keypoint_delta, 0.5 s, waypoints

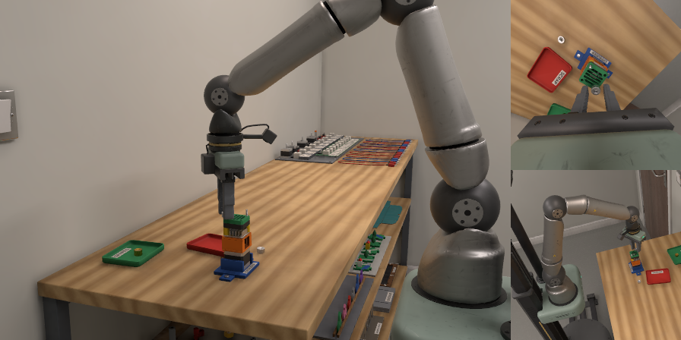R -58 286 1015, 0 100 0, 29 0 -96, 28. Camera 414, 0 20 98, 100 0 0

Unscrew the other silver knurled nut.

R500500499513500504487501500
